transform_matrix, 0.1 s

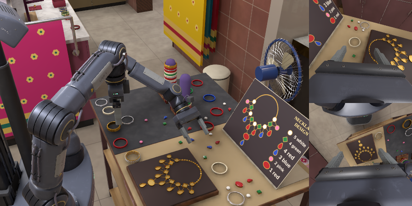R 309 10 402, 0 0 -100, 0 100 0, 110. L 633 151 129, 39 -71 -58, -88 -48 0, 87. Base. Camera 340 -945 1093, 8 82 -57, 99 -12 -2
right matrix: -1.000 0.000 -0.002 0.309 0.000 1.000 -0.002 0.010 0.002 -0.002 -1.000 0.402; gripper: 0.110
left matrix: 0.278 -0.879 0.386 0.633 -0.512 -0.476 -0.715 0.151 0.813 0.001 -0.583 0.129; gripper: 0.087
base: 0.000 0.000 0.000

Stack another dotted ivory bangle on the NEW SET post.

right matrix: -1.000 0.000 -0.001 0.309 0.000 1.000 -0.002 0.010 0.001 -0.002 -1.000 0.402
left matrix: 0.277 -0.878 0.391 0.670 -0.512 -0.479 -0.713 0.114 0.813 -0.002 -0.582 0.114
